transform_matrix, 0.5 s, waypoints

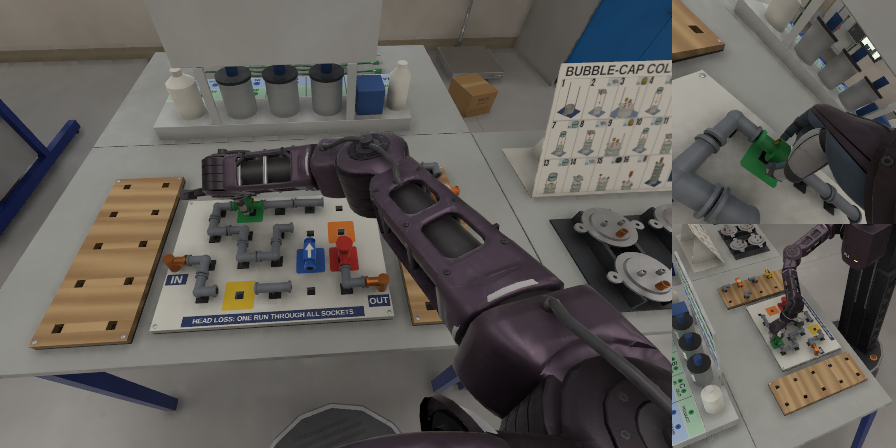R 625 22 33, 0 -1 -100, 97 -25 1, 22, tips 13 14 105, 13 61 106, 5 37 58, -8 34 52, -18 34 47. Base. Head -18 53. Camera 122 -24 558, 58 -19 -79, -31 -95 0
matrix: 0.255 0.967 0.003 0.625 0.967 -0.255 -0.009 0.022 -0.008 0.005 -1.000 0.033; gripper: 0.022; thumb: 0.013 0.014 0.105; index: 0.013 0.061 0.106; middle: 0.005 0.037 0.058; ring: -0.008 0.034 0.052; little: -0.018 0.034 0.047
base: 0.000 0.000 0.000
head: -0.320 0.917

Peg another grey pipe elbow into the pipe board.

matrix: 0.248 0.969 -0.002 0.623 0.969 -0.248 0.000 0.002 0.000 -0.002 -1.000 0.073; gripper: 0.034; thumb: 0.012 0.008 0.105; index: 0.013 0.071 0.106; middle: 0.005 0.037 0.062; ring: -0.008 0.034 0.055; little: -0.018 0.034 0.048
